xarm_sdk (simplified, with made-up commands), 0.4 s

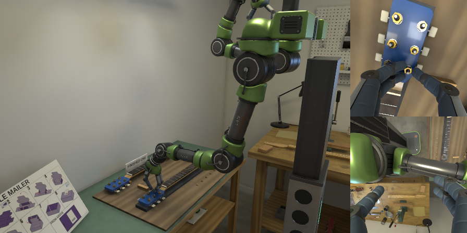R 222 -274 1747, -17 4 -98, 99 0 -17, 90, tips 0 -54 146, 12 53 147, -12 53 147. L 574 181 930, 0 0 -100, 99 14 0, 9, tips 0 14 145, 12 -12 146, -12 -12 146. Base. Camera -215 1189 1672, 53 -81 -27, -84 -55 1
right.set_servo_cartesian([221.7, -274.5, 1747.0, -170.1, -2.5, 89.7])
right.set_gripper_position(606)
right.move_thumb(0.0, -54.0, 145.8)
right.move_index(11.5, 53.0, 146.8)
right.move_middle(-11.5, 53.0, 146.8)
left.set_servo_cartesian([574.3, 180.9, 929.7, -179.9, -0.3, 98.3])
left.set_gripper_position(61)
left.move_thumb(0.0, 14.0, 144.8)
left.move_index(11.5, -12.3, 146.2)
left.move_middle(-11.5, -12.1, 146.0)
base.move(0.0, 0.0, 0.0)

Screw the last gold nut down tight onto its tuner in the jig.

right.set_servo_cartesian([221.6, -274.2, 1747.1, -170.2, -2.4, 89.7])
right.set_gripper_position(608)
right.move_thumb(0.0, -54.3, 145.8)
right.move_index(11.5, 52.6, 146.8)
right.move_middle(-11.5, 52.6, 146.8)
left.set_servo_cartesian([573.2, 181.8, 933.3, -179.9, -0.1, 147.6])
left.set_gripper_position(89)
left.move_thumb(0.0, 15.9, 145.5)
left.move_index(11.5, -15.0, 146.5)
left.move_middle(-11.5, -13.9, 147.0)
base.move(0.1, 0.1, 0.0)
